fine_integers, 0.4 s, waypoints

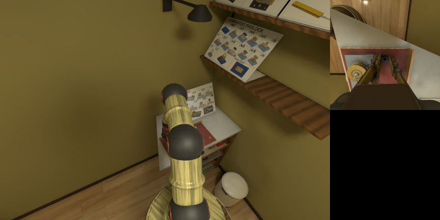R 429 -388 32, 0 0 -100, 94 -35 0, 24. Base. Camera 30 123 1084, 45 -54 -71, -77 -64 0
42932,-38793,3164,25750,17952,5,2426,0,0,0

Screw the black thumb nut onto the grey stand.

41024,-38711,8697,21894,22533,14,1497,16,2,2
